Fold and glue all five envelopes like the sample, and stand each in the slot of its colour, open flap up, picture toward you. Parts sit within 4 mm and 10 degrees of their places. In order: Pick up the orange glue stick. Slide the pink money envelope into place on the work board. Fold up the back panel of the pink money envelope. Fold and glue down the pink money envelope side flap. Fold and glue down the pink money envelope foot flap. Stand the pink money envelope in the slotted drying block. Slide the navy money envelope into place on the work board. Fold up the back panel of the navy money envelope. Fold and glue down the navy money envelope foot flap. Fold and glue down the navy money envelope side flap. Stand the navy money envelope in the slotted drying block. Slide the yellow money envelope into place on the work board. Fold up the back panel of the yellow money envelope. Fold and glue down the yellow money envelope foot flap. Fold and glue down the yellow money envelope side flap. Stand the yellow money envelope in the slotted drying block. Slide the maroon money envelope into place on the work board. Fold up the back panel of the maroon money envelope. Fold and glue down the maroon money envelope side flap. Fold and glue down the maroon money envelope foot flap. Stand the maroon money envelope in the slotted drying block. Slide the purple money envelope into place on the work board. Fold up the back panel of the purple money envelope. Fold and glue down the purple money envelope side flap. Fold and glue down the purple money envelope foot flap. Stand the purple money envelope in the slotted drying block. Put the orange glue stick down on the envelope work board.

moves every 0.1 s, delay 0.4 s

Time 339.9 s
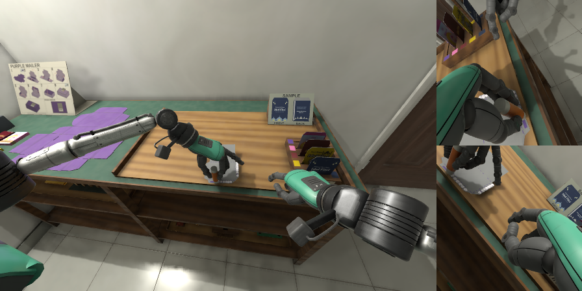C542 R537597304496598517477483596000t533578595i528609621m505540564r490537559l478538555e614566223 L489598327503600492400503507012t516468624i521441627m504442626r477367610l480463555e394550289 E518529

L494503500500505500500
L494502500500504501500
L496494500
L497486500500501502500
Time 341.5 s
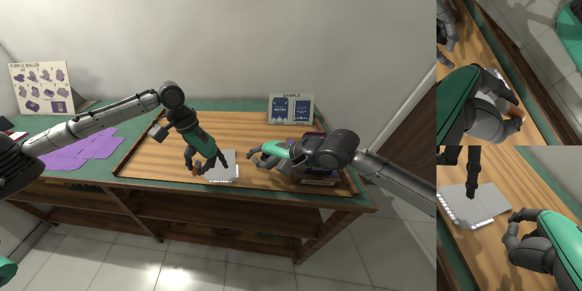C542 R527597331481598505453486587000t533578595i528609621m505540564r490537559l478538555e604568243 L475588325460592503410460516012t516468624i521441627m504442626r477367610l480463555e398545295 E518529

R489512530499492504500 L494500498503500510500
R495505512 L497500499
hold
hold
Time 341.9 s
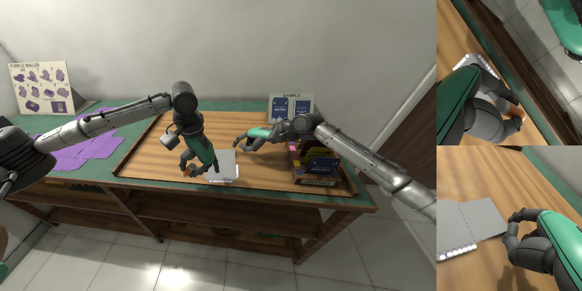C542 R518602352472596495438486578000t533578595i528609621m505540564r490537559l478538555e587567260 L470589324440579508421439512012t516468624i521441627m504442626r477367610l480463555e402544298 E518529

R500501500
hold
hold
L500500500
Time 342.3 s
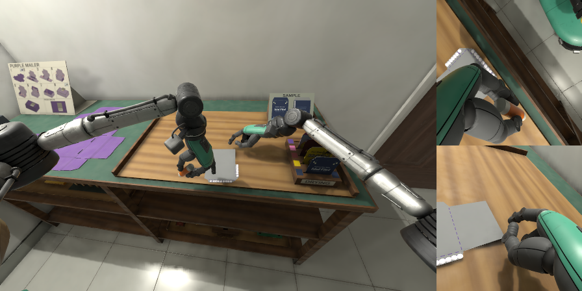C542 R516604357469595493435485574000t533578595i528609621m505540564r490537559l478538555e577566266 L468589324435576510425434511012t516468624i521441627m504442626r477367610l480463555e404543299 E518529

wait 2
R500506500 L506510495507501500500
R501512499499500499500 L512518491514501499500
R500513497 L511519492511500498500
R500509495500500500500 L506515496
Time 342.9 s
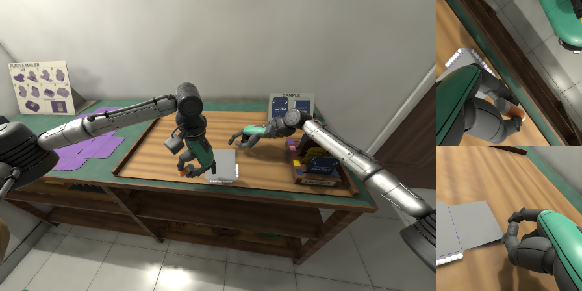C542 R516604357469595493435484574000t533578595i528609621m505540564r490537559l478538555e577566266 L468589324435576510425435511012t516468624i521441627m504442626r477367610l480463555e404543299 E518529

R499505494 L502509499
R499502493 Lr500497497
R500499494i500499501 L499505501499500502500r501495496
R500496495 Lr501494495
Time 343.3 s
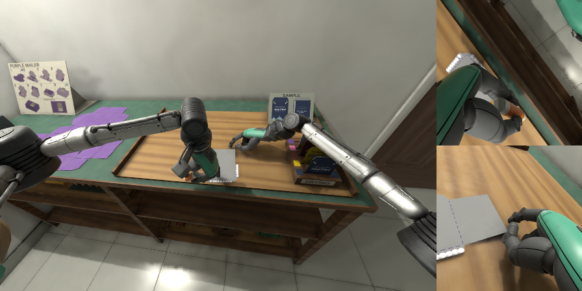C542 R516608357470595492435486575000t533578595i528609621m505540564r490537559l478538555e577567266 L472594322436574520425434503012t516468624i521441627m504442626r477367610l480463555e404545299 E518529

R499491494i501499501e509496498
R499488492 Lr499493494
R499485489i502497501
R499484486
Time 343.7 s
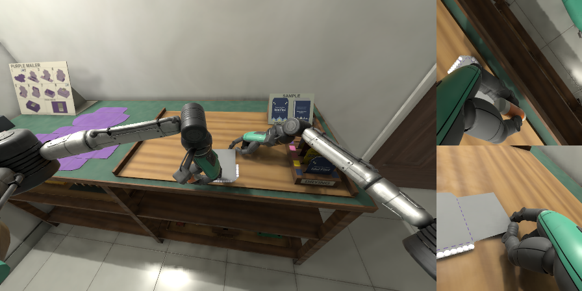C542 R516609354470595493435485575000t533578595i528611621m505540564r490537559l478538555e579569264 L473596322439576521422437502012t516468624i521441627m504442626r477370611l480463555e403546298 E518529

R499484483i502496502
R499486479i502495502
R498490477i501495502
R498493476i500499500
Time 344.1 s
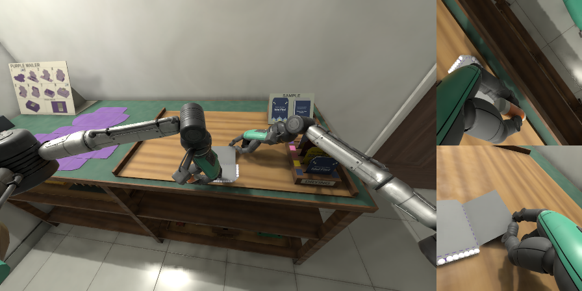C542 R516604351470595493436485575000t533578595i528613620m505540564r490537559l478538555e583567262 L473596322439576522422437501012t516468624i521441627m504442626r477370611l480463555e403546298 E518529

R498497475i499501499
R499502475i499502499
R499505477499499501500
R499508481i500501500
